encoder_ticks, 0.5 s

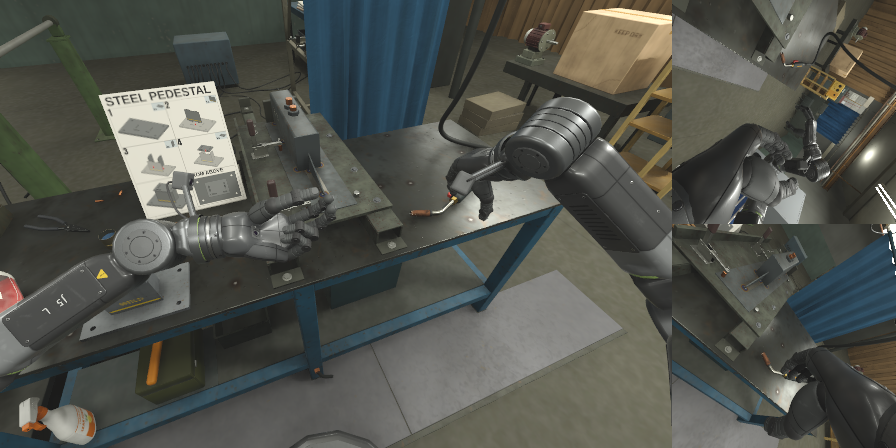R joints 54 56 -30 120 48 -98 20, 465 -341 252, 6 -29 -95, 98 20 0, 65, tips 15 7 125, 21 87 126, 4 87 126, -12 88 121, -28 90 109. L joints 53 44 -55 120 -63 28 -64, 384 -44 356, -10 -84 54, -30 54 78, 26, tips 16 -26 125, 24 -67 125, 7 -67 126, -10 -40 66, -21 -39 60. Torso joints 264. Base. Head -8 42. Camera 89 -28 608, 70 -10 -71, -14 -99 0
2664,2687,1706,3408,2596,932,2278,65,15,7,125,21,87,126,4,87,126,-12,88,121,-28,90,109,2652,2549,1425,3410,1331,2367,1315,26,16,-26,125,24,-67,125,7,-67,126,-10,-40,66,-21,-39,60,264,0,0,2048,1956,2527

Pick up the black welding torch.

2665,2683,1702,3396,2593,936,2272,66,15,6,125,22,87,126,4,88,126,-12,89,122,-28,90,109,2652,2542,1426,3398,1336,2372,1309,26,15,-27,125,24,-67,125,7,-67,125,-10,-40,66,-21,-39,59,264,24,-147,2134,1956,2527
